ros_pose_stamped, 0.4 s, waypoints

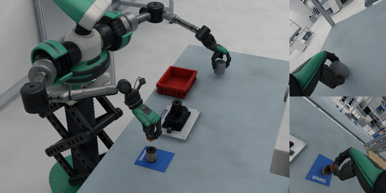R 584 -201 130, -1 0 -100, 99 12 -1, 13, tips 15 32 124, 24 58 125, 7 60 125, -10 42 58, -22 41 53. L 484 542 60, -1 0 -100, -58 -82 0, 50, tips 15 -14 124, 24 -79 125, 7 -80 125, -10 -43 56, -22 -41 51. Base. Camera 1356 -1236 1151, -51 66 -55, 80 60 -2
right_pose: {position: {x: 0.5841, y: -0.2008, z: 0.1299}, orientation: {x: -0.662, y: -0.750, z: 0.001, w: 0.003}}
right_gripper: {position: 0.0126}
right_thumb: {thumb_x: 0.0151, thumb_y: 0.0315, thumb_z: 0.1243}
right_index: {index_x: 0.0235, index_y: 0.0583, index_z: 0.1255}
right_middle: {middle_x: 0.0067, middle_y: 0.0599, middle_z: 0.1253}
right_ring: {ring_x: -0.0104, ring_y: 0.0424, ring_z: 0.0580}
right_little: {little_x: -0.0218, little_y: 0.0413, little_z: 0.0527}
left_pose: {position: {x: 0.4837, y: 0.5419, z: 0.0602}, orientation: {x: -0.953, y: 0.304, z: 0.004, w: 0.001}}
left_gripper: {position: 0.0500}
left_thumb: {thumb_x: 0.0147, thumb_y: -0.0144, thumb_z: 0.1244}
left_index: {index_x: 0.0244, index_y: -0.0785, index_z: 0.1251}
left_middle: {middle_x: 0.0066, middle_y: -0.0801, middle_z: 0.1252}
left_ring: {ring_x: -0.0100, ring_y: -0.0430, ring_z: 0.0556}
left_little: {little_x: -0.0217, little_y: -0.0415, little_z: 0.0508}
base: {forward: 0.0000, left: 0.0000, turn_left: 0.000}

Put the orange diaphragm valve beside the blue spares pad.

right_pose: {position: {x: 0.5856, y: -0.2052, z: 0.1136}, orientation: {x: -0.662, y: -0.749, z: 0.002, w: 0.001}}
right_gripper: {position: 0.0000}
right_thumb: {thumb_x: 0.0154, thumb_y: 0.0395, thumb_z: 0.1224}
right_index: {index_x: 0.0229, index_y: 0.0551, index_z: 0.1244}
right_middle: {middle_x: 0.0065, middle_y: 0.0561, middle_z: 0.1237}
right_ring: {ring_x: -0.0097, ring_y: 0.0417, ring_z: 0.0587}
right_little: {little_x: -0.0213, little_y: 0.0403, little_z: 0.0535}
left_pose: {position: {x: 0.4838, y: 0.5421, z: 0.0595}, orientation: {x: -0.954, y: 0.300, z: 0.004, w: 0.002}}
left_gripper: {position: 0.0358}
left_thumb: {thumb_x: 0.0200, thumb_y: -0.0615, thumb_z: 0.1074}
left_index: {index_x: 0.0212, index_y: -0.0538, index_z: 0.1190}
left_middle: {middle_x: 0.0059, middle_y: -0.0562, middle_z: 0.1171}
left_ring: {ring_x: -0.0102, ring_y: -0.0425, ring_z: 0.0559}
left_little: {little_x: -0.0213, little_y: -0.0415, little_z: 0.0509}
base: {forward: -0.0001, left: -0.0003, turn_left: 0.000}
